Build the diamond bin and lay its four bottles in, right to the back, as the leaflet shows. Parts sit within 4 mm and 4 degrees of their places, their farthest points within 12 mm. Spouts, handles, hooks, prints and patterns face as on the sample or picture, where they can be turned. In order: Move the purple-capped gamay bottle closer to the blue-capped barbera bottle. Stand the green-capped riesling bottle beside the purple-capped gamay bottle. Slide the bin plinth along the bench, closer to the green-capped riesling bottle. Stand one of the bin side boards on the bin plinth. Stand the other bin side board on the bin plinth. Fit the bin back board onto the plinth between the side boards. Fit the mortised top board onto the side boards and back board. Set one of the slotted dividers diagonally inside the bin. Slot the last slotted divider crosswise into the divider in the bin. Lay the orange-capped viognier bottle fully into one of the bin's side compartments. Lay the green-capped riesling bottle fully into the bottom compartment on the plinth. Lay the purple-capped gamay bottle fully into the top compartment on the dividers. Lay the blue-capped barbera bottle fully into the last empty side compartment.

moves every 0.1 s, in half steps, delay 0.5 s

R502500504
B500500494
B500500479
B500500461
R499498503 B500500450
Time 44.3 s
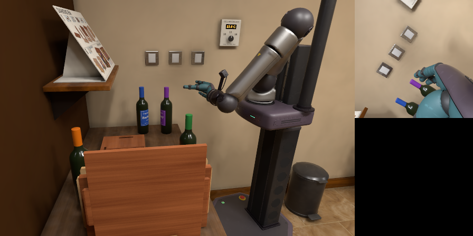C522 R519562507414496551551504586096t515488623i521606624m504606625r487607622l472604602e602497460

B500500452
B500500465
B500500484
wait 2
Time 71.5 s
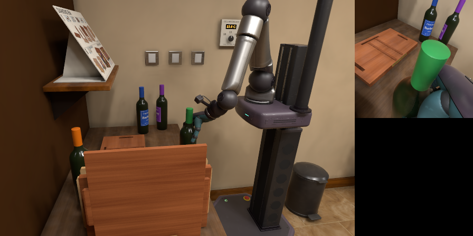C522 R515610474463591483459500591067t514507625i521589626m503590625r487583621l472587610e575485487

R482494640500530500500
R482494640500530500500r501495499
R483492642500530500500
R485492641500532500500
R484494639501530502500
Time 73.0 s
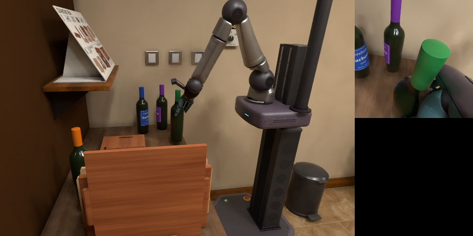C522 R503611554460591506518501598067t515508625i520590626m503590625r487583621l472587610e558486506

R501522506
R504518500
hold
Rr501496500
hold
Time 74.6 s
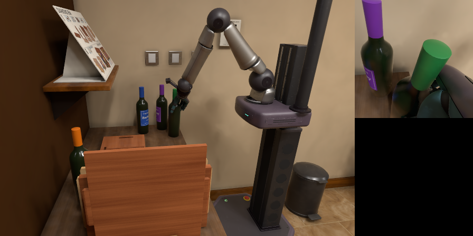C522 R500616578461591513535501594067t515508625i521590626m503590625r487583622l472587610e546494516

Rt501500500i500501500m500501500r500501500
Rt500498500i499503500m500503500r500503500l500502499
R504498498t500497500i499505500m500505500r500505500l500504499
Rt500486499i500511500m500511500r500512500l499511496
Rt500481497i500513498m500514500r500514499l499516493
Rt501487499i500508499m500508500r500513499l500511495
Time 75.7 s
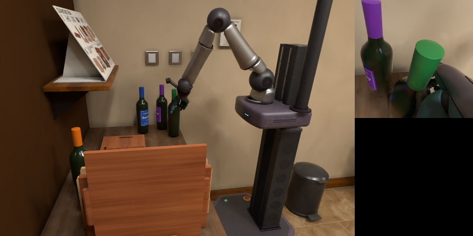C522 R500616578461591514535501594096t514489623i521603625m503604626r487597622l472598606e546494516

R535426489
R539412489
R541408488
R539410489
R535424489
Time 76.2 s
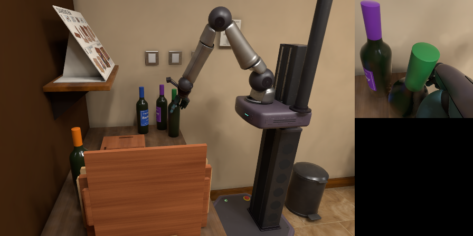C522 R501614578461591514535501594096t515491624i521602625m504603626r487602621l473600605e548492516

R527442491
R518462495
hold
hold
hold
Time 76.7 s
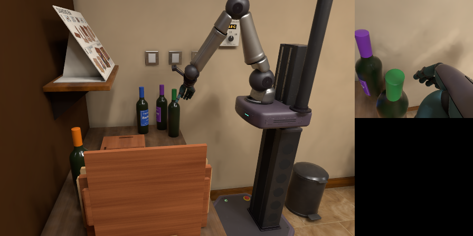C522 R509597575461591514535501594096t515491624i521602625m504603626r487602621l473600605e567479519

hold
Ri500501500m500498500
Rt500499500i499502500m500482497r500490501l500499500
Rt500498500i496503499m501454481r500465494l502478505
Rt500497500i495502499m502449462r502441467l505449493
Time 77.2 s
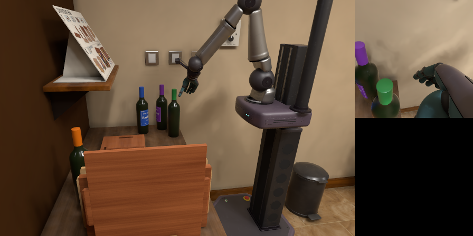C522 R512589574461591514535501594096t515491624i521602625m504603626r487602621l473600605e577475521

Rt500498499m502464459r503452449l506442466
Rm502485472r502476455l504465451
Rr501496477l501492465
Rt500499500m500498493l499501485
Rm500500495r500500498l501500496
Rr500500498l501500498
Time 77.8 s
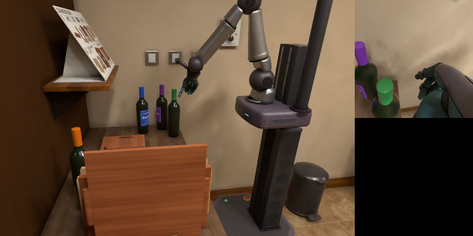C522 R512589574461591514535501594074t515489623i517605624m505551598r488551603l476560606e577475521

Rt500502500i499499500l501500498
R501504488500496500500t500501500
R497510468502492499500t500502501i500499501
R490522438503484501500
R481534411505478502500t500503501i500497501
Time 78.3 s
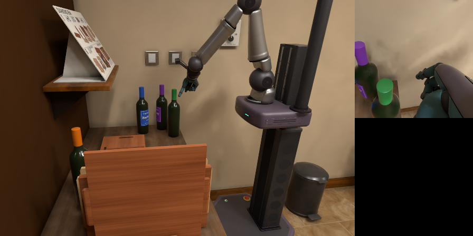C522 R512589574461591514535501594072t515488623i516605624m506543575r490540568l479538561e577475521

R470544394505472502500
R457552387505470502500e449526445
R444558392505470502500t500505501i500498500m500500499e437536440
R429562402504472503500t500513502i500490502m500500497r500501498l500501498e428546438
R416564415503474501500t500507502i500496501m500500499r500500499l500501500
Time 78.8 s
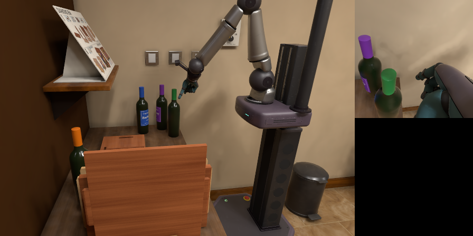C522 R511591568461591512530500595068t515490624i515603625m506544575r490540566l479539559e577475520

R402564429501476502500t500521502i500484502m500500498r500501498l500501498
R393564445500480500500t500496498i500508497m500500502r500500501l500500501
R386564458498482501500
R380562472496486502500i500512497
R376560483496488502500t500495499i500507498
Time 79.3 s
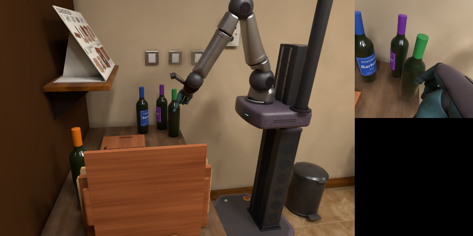C522 R500603545457590508510496599053t515499626i515591628m506544573r490540565l479539558e566481509

R375558488496488502500i500505498
R374558491496490502500t500502501i500506499e426584509
R375558488496490502500t500514502i500495501m500500498r500500499l500500499
R373558489496490502500t500499500i500504498m500500499r500500501l501500500
R376556490496488502500t500496499r500500501
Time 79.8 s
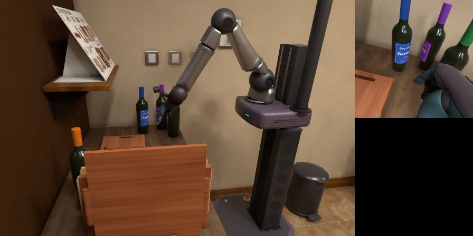C522 R476617534457590502496496600055t515498624i515593627m506544575r490540566l478539559e548495502

R381554492497490504500t500493499i500506498m500500501r500500501l500500501
R398546494497490504500
R419536495i500504498
R447522498496496502500i500504498
R475510499498498501500t500510501i500498500m500500499r500500499l501500499
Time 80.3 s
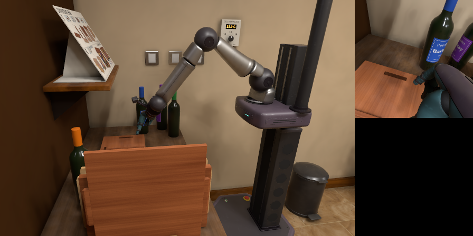C522 R449629531456590496489499599051t515502625i515592627m506544573r490540566l479539559e532513505

Rt501527500i501481501m500500497r500500497l501500498
Rt502543496i502464498l501500497
Rt502537494i502467495m500500497r500500497
Rt499481500i499520497m500500502r500500502l500500502
Rt498484502i498517498m500500503r500500502l500500502
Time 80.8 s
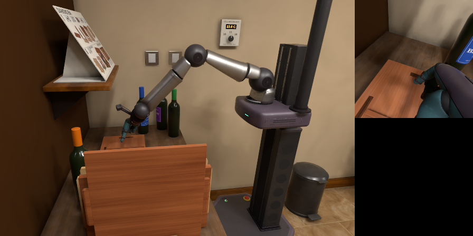C522 R430638529456589492484500599056t515498625i515593627m506544574r490540567l478539560e523530511

Rt498473501i498526499
R500496500t500479499i500520499r500500501l500500501
Ri500519500
hold
hold
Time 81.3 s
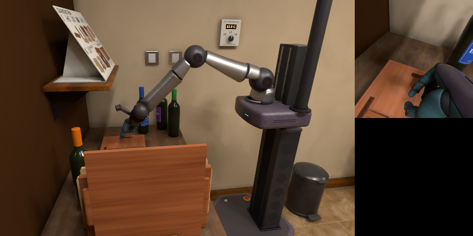C522 R430638529456589492483500599018t516524625i516570627m506544572r490540565l479539558e522531512

R503498501
hold
hold
B501501500
B508507500
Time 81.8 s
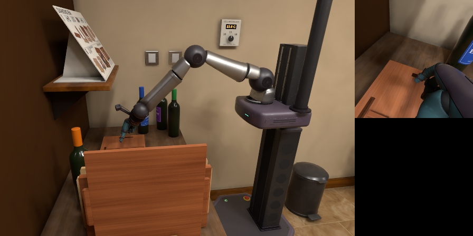C522 R430638529456589492483500599058t515497624i515597626m506544574r490540566l479539560e522531512

B519518500
B530528501
B536533501
B534531501
B525523501
B511511500
hold
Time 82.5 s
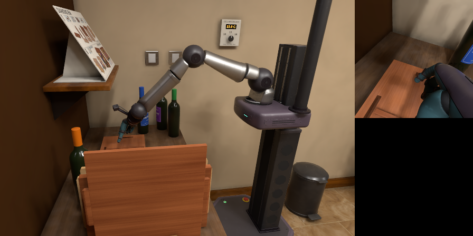C522 R426638525455589492483501599058t515497624i515597626m506544574r490540566l479539560e520531508

hold
hold
hold
hold
hold
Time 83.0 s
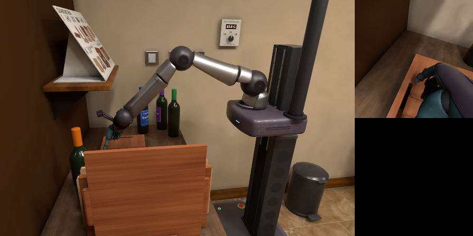C522 R415638509456589492483500599058t515497624i515597626m506544574r490540566l479539560e508530492

hold
R501498502
R498498501
hold
hold
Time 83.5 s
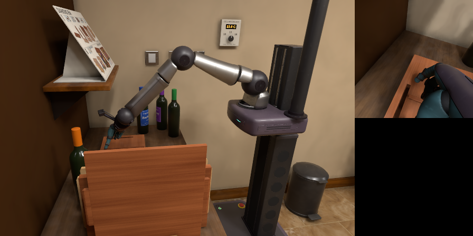C522 R416638510456589492483500599058t515497624i515597626m506544574r490540566l479539560e508531493

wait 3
R494516501
R487534500501500502500
R479550499
R478554498
R484548499
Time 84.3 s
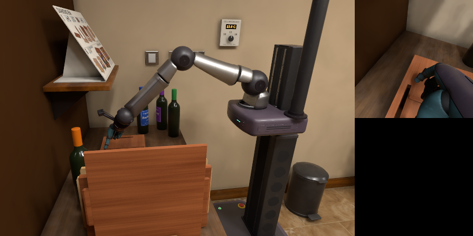C522 R415638510456589492483500599058t515497624i515597626m506544574r490540566l479539560e508531493

R491538500
R501528502
R507520501
R518512500
R530506500
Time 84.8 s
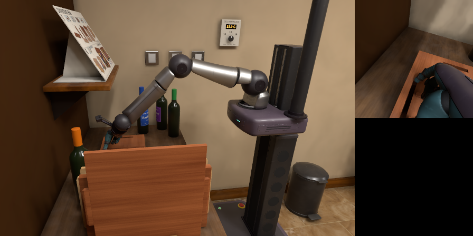C522 R412646510455589493483500599058t515497624i515597626m506544574r490540566l479539560e506539493

R554506499t498500500
R578504498i498499499e516458460
R598506499t493499499e523450448
R607506499
R612508498499502498500t491498499i496497500
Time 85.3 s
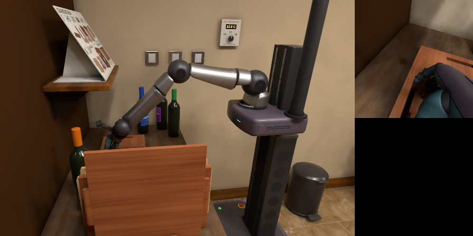C522 R412651510455589492483500599058t517497625i516597626m506544574r490540566l479539560e505544493

R617508500t489497499i494497500
R616508498t486497499i494496500
R614510498t485497499i494496500e534478435
R612510498t485497499i494496501e536484434
R612512498498502496500t484498499i494496501e538490433
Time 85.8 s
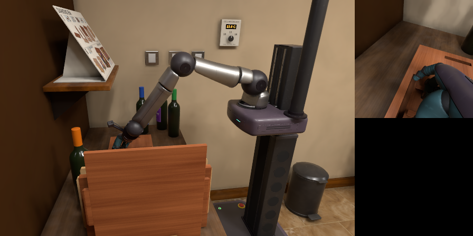C522 R426651509454588492482499598057t522499624i520599625m506544574r490540566l479539560e508536485

R597514495t484495498i496496501
R581514492t482491496i497495500
R556514491t487492498i500495501
R537514490t493499499i502489502m500500499r500500498l500500499
Rt494505500i502483503m500500497r500500497l500500497
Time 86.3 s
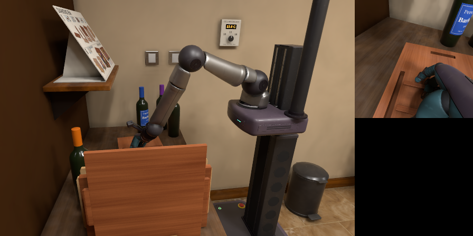C522 R448650509453588493484499599054t520501625i514597625m506544574r490540566l479539560e515529472

Rt493501500i500487503l501500497
Rt492498500i499489502m500500497r500500497
Rt492496500i499491502m500500497r500500497l501501498
R505506493t492496500i499492502m500500498r500500498l500500498
R501494493t492493499i499495501m500500501r500500501l500500501
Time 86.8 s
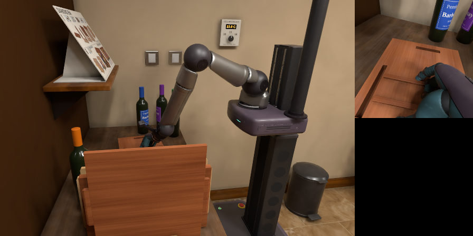C522 R459650509453588493485500599051t523507625i516601625m506544573r490540565l479539558e520527464

R497476495t492489499i499499501m500500504r500501503l500499503
R498452496t493488498i499500500m500500505r500501504l500499503
R502432499r500500502l500500502
R506422503r500500502l500500502
R506426503t500499500l500500501
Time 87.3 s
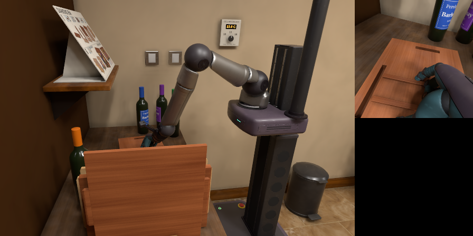C522 R460650509454588493485500599052t522505626i516600625m506544569r490540561l479540555e521527464

R504438503
R504458503
hold
hold
hold
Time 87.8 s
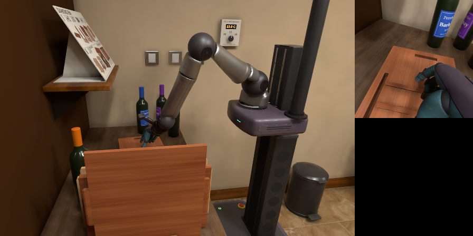C522 R460638508454589492484500599064t515493624i515600625m506544574r490540566l479539560e525514468

hold
R501498502
R498500501t500501500i500499500
R485504501500496500500
R464512500500490500500t500502500i500499500e484522499
R441520499499484498500t500508502i500492502m500500499r500500499l500500499e473534505
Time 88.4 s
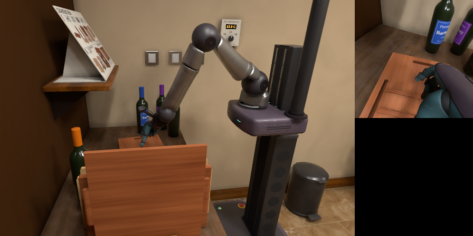C522 R460633508454589493484500599064t515493624i515600625m506544574r490540566l479539560e527510470

R425526498499480498500t500501500i500498500m500499500r499500500l501500500
R427524497500482500500t500509501i500491501m500500499r500500499l500500499
R441518499500486500500t501519501i501482501m500500497r500500497l500501498
R465510498t500498500i500502500m500500501r500500501l500500501
R485504501500496500500t500492499i500509499
Rm500500502r500500502l500500501
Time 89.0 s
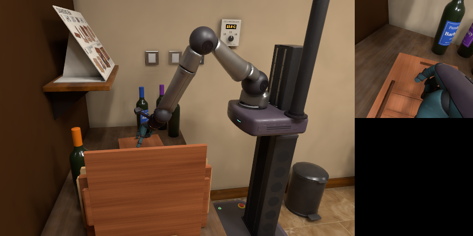C522 R453635508456589490478500598057t515498625i515595626m506544574r490540566l478539559e525512470

hold
Ri500501499
hold
Rl501500500
hold
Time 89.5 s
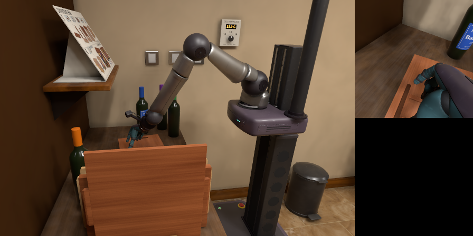C522 R444638507457589487471500596054t515500625i515594626m506543574r490540566l479539560e520518473

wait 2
R496516500
R488532499
R481548498
R478552498499498503500
R483548498
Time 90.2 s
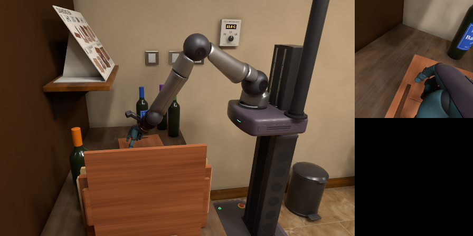C522 R444638507457589487471500596058t515497625i515596625m506543574r490540566l479539559e520518473

R490540498
R496530500500500500500
R503524501
R513516503500502500500
R523510501500504500500
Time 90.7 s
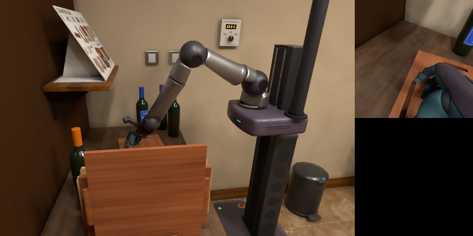C522 R440646507457589486470500595058t515497625i515596625m506543574r490540566l479539559e517525472

R536508504499506498500
R550506506499510498500t496500499i498499500e513496477
R565506507499512498500t494499499i497499500e516494474
R576506508499514498500t492498499i493498500
R581506508501514497500t491498499i491497500
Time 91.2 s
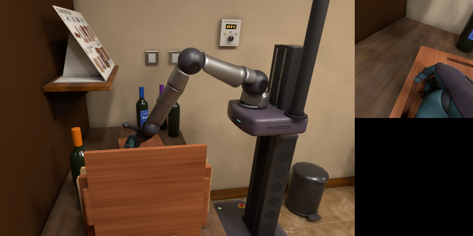C522 R440651506456589486470500595058t518497625i516597625m506543574r490540566l479539559e515531471

R579508509501514497500t491497499i490496500
R574508509501514497500t490497499i489495500
R565510509498514496500i489495500
R547512505t486497498i492494500
R528514501t486497498i494494500
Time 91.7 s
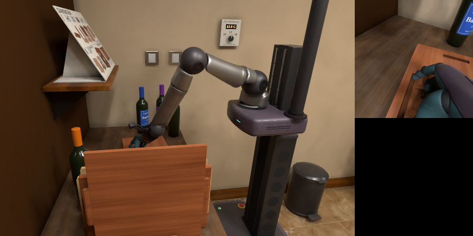C522 R448651506454588489476500597057t519499625i522599625m506543574r490540566l479539559e517530467

Rt487497498
Rt487498499
Rt487498499i496494501
Ri497494501
Rt488496498i498496501
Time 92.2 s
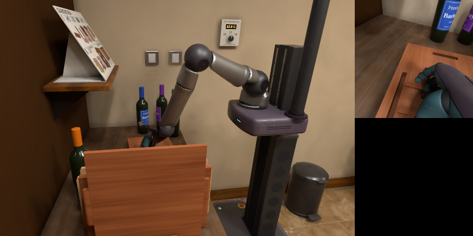C522 R459650508453588493484499599058t518498624i514598625m506543574r490540566l479539559e520527464

R504508495t488494498i498499501
R500494496i499500501
R498472496499498498500t490493498i500501500
R499450498i501502500
R503428501t504502501i503501500
